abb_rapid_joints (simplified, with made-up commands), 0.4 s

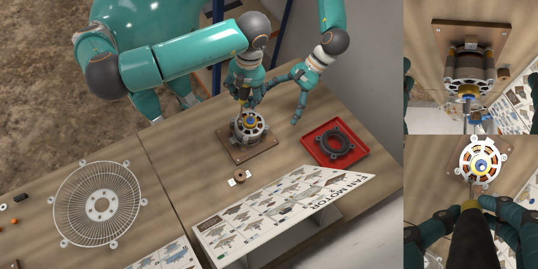R joints 144 50 -87 88 120 -93 51, 487 -40 267, 1 1 -100, 95 30 1, 15, tips 0 -17 145, 12 15 146, -12 16 146. L joints 119 70 -90 92 -45 65 23, 527 108 134, -13 -56 -82, 97 -24 1, 126, tips 0 75 146, 12 -74 147, -12 -74 147. Torso joints 388. Base. Camera 762 -419 930, -36 30 -88, 68 73 -3
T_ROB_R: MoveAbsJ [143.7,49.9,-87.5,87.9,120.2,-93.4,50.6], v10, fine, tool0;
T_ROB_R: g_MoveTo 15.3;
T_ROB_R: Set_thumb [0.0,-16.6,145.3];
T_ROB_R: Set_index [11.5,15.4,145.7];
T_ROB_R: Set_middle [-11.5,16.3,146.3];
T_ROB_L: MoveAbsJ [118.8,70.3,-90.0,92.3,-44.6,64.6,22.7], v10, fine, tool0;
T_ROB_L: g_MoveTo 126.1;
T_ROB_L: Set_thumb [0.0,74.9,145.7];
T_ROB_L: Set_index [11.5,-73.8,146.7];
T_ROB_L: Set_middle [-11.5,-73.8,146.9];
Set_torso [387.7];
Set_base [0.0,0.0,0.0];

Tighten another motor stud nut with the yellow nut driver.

T_ROB_R: MoveAbsJ [140.1,46.1,-78.8,89.1,117.1,-97.1,2.8], v100, fine, tool0;
T_ROB_R: g_MoveTo 0.5;
T_ROB_R: Set_thumb [0.0,3.3,136.4];
T_ROB_R: Set_index [11.5,-0.7,138.7];
T_ROB_R: Set_middle [-11.5,2.0,140.2];
T_ROB_L: Set_thumb [0.0,75.6,145.8];
T_ROB_L: Set_index [11.5,-72.8,146.4];
T_ROB_L: Set_middle [-11.5,-72.9,146.5];
Set_base [0.0,-0.1,0.0];
